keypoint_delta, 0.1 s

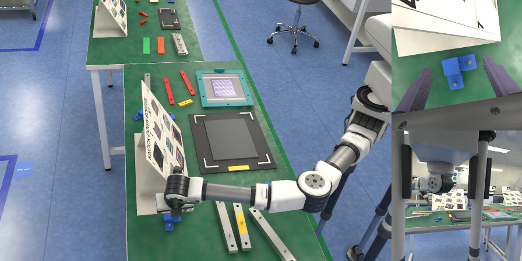R -28 1039 811, -8 92 39, 98 0 21, 72. Base. Camera 1905, 3 65 76, 100 -5 0

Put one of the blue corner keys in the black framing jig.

R498500500501500501501500502 B500500500
